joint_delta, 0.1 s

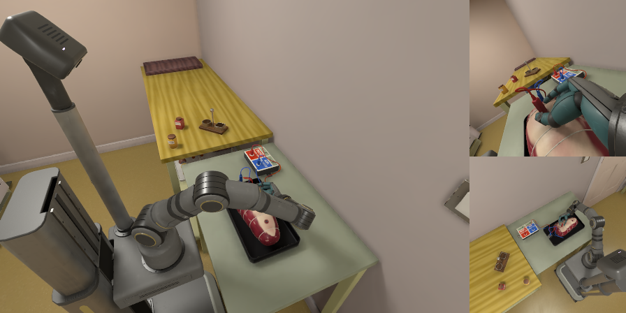R joints 30 42 15 86 52 98 -51, 430 44 125, -72 63 -29, 66 75 -4, 13, tips 12 21 104, 13 57 105, 6 37 58. Torso joints 461. Base. Camera 148 -495 772, 28 73 -63, 93 -37 -2

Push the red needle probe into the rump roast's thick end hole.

R500521498455498517519508t500493500i499507500m499500503 B500500500
